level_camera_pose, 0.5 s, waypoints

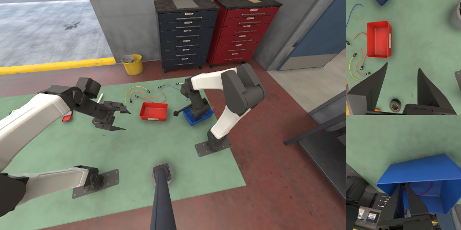R 144 611 382, 42 90 -10, -30 24 92, 10. L -218 476 291, 36 91 21, -23 30 -93, 75. Camera 634, 0 83 56, 100 0 0
R536653346542590490470524592010 L445619323536591521477530407075

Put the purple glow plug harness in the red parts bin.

R537622348535589528425509565000
